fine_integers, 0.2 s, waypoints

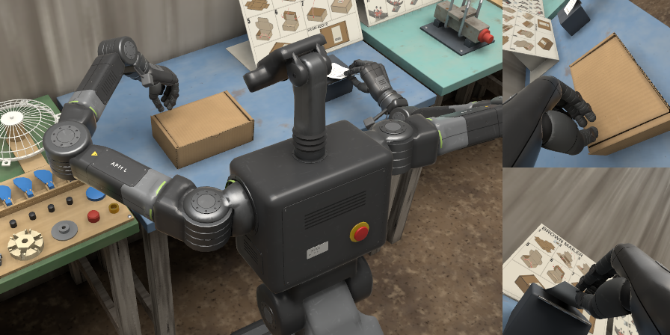R 481 -439 113, 90 6 -42, 42 3 91, 0, tips 15 40 124, 21 51 126, 4 52 125, -13 48 121, -28 49 109. L 566 92 132, 0 0 -100, -12 99 0, 6, tips 15 -36 124, 21 -57 125, 4 -58 126, -12 -58 122, -27 -60 109. Base. Camera -693 582 1211, 62 -37 -69, -49 -87 3
48136,-43876,11318,14828,15796,10066,0,1509,3976,12424,2124,5102,12576,391,5178,12479,-1257,4789,12119,-2755,4897,10932,56620,9151,13192,-1852,31347,-5,615,1520,-3620,12416,2111,-5719,12539,390,-5752,12552,-1219,-5833,12160,-2710,-6012,10924,0,0,0

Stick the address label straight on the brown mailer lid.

48265,-43495,14174,14834,15788,10077,0,1597,4754,12175,2010,4602,12384,406,4991,12393,-1194,4673,12061,-2760,4891,10932,56599,9153,13196,-1853,31345,-20,652,1545,-3587,12493,2114,-5739,12545,391,-5772,12561,-1220,-5826,12162,-2717,-6004,10926,12,-18,4
